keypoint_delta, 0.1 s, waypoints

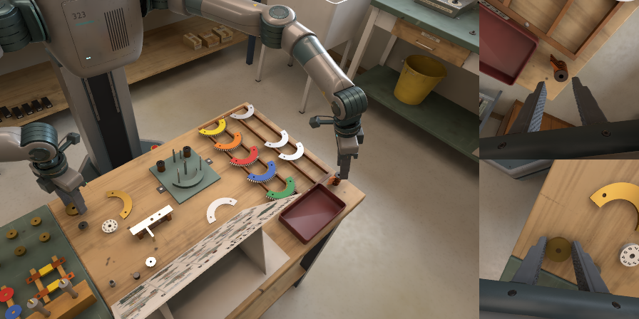R -397 807 490, 0 100 0, 88 0 -47, 43. L 385 742 624, 26 97 -2, 7 0 100, 44. Base. Camera 821, 7 76 65, 100 -9 0

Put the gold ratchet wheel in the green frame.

R499500500513500492488500506 L500500500499501500499501500 B500500500
